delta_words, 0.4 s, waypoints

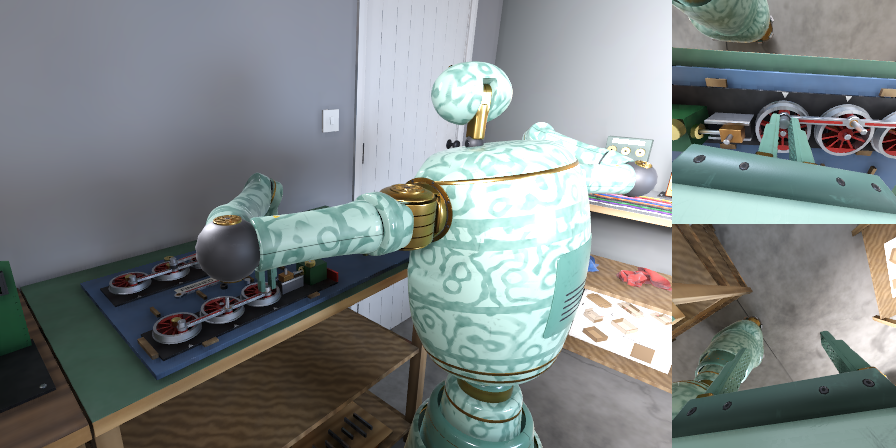R 623 376 1293, 0 100 2, 88 -1 48, 98. L -150 441 833, 1 100 0, -83 1 -56, 14. Base. Camera 508, 0 33 94, 100 -1 0

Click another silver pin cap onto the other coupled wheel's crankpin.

L down 9 tipaway 0 close 14 B500500500
